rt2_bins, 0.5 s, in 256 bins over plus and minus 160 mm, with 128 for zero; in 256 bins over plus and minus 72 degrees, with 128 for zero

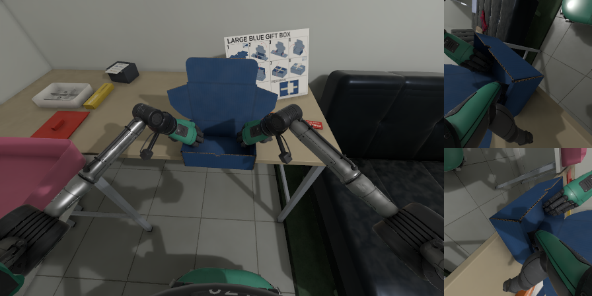R 574 -96 842, 54 -28 -79, 1 94 -33, 83, tips 15 -2 125, 21 96 126, 4 96 126, -12 97 121, -28 96 107. L 563 177 843, 55 27 -79, 0 95 32, 83, tips 15 2 125, 21 -96 126, 4 -96 125, -13 -96 121, -28 -97 106. Base. Head 3 45. Camera 118 5 1332, 65 4 -76, 6 -100 -1

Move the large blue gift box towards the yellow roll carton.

0 127 127 128 128 128 128 35 128 128 128 128 128 128 128 128 128 128 128 128 128 128 128 126 128 129 128 128 128 35 128 128 128 128 128 128 128 128 128 128 128 128 128 128 128 128 128 128 128 128
